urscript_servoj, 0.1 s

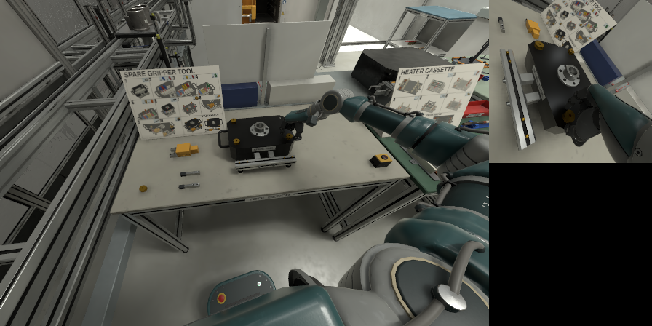R joints 77 76 -84 93 99 -48 -19, 553 -350 954, 0 2 -100, 86 51 1, 15, tips 6 26 125, 23 67 126, 7 45 70, -10 42 62, -22 40 56. Torso joints 707. Base. Head -17 52. Camera 125 -27 1421, 59 -18 -79, -29 -96 0
servoj([1.3384, 1.3290, -1.4587, 1.6268, 1.7243, -0.8309, -0.3278])
rq_move(214)
set_thumb([0.006, 0.026, 0.125])
set_index([0.023, 0.067, 0.126])
set_middle([0.007, 0.045, 0.070])
set_ring([-0.010, 0.042, 0.062])
set_little([-0.022, 0.040, 0.056])
set_torso([0.707])
set_base([0.000, 0.000, 0.0000])
set_head([-0.2947, 0.9083])

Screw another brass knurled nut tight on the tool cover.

rq_move(246)
set_thumb([-0.002, 0.035, 0.124])
set_index([0.031, 0.059, 0.125])
set_ring([-0.010, 0.042, 0.063])
set_little([-0.021, 0.040, 0.055])
